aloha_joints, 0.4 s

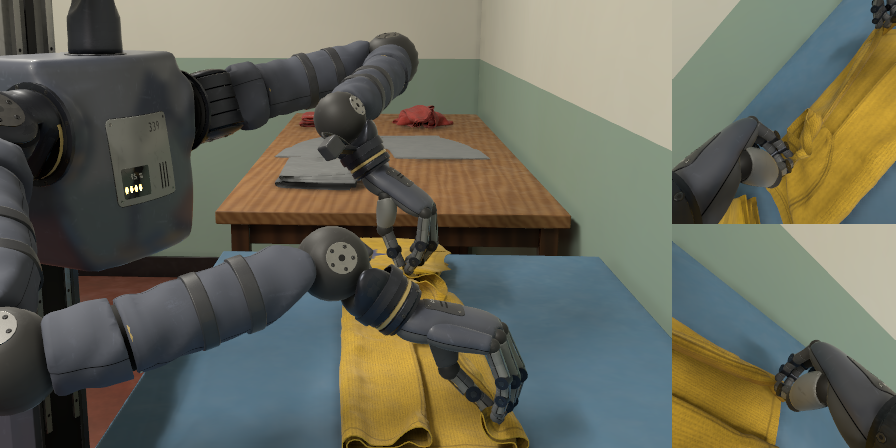R joints 53 38 -55 100 38 -53 30, 643 -119 47, 29 13 -95, 86 40 32, 0, tips 17 45 122, 21 59 126, 4 55 124, -12 51 122, -28 54 109. L joints 109 51 -110 138 59 -82 100, 432 170 95, -3 0 -100, -99 -16 3, 0, tips 16 -44 122, 21 -57 126, 4 -54 124, -13 -51 122, -28 -53 109. Torso joints 551. Base. Camera 875 -950 438, -43 87 -23, 90 44 0
[1.898, 0.888, -1.916, 2.404, 1.029, -1.439, 1.745, 0.00, 0.016, -0.044, 0.122, 0.021, -0.057, 0.126, 0.004, -0.054, 0.124, -0.013, -0.051, 0.122, -0.028, -0.053, 0.109, 0.920, 0.671, -0.960, 1.738, 0.658, -0.923, 0.530, 0.00, 0.017, 0.045, 0.122, 0.021, 0.059, 0.126, 0.004, 0.055, 0.124, -0.012, 0.051, 0.122, -0.028, 0.054, 0.109, 0.551, 0.000, 0.000, 0.000]

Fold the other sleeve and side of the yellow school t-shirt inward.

[1.821, 0.912, -1.964, 2.452, 0.895, -1.353, 1.678, 0.00, 0.017, -0.055, 0.118, 0.020, -0.047, 0.122, 0.004, -0.051, 0.123, -0.013, -0.051, 0.122, -0.028, -0.053, 0.109, 0.821, 0.704, -0.930, 1.790, 0.535, -0.812, 0.587, 0.00, 0.017, 0.054, 0.119, 0.021, 0.048, 0.122, 0.005, 0.052, 0.123, -0.012, 0.051, 0.122, -0.028, 0.054, 0.109, 0.551, 0.000, 0.000, 0.000]
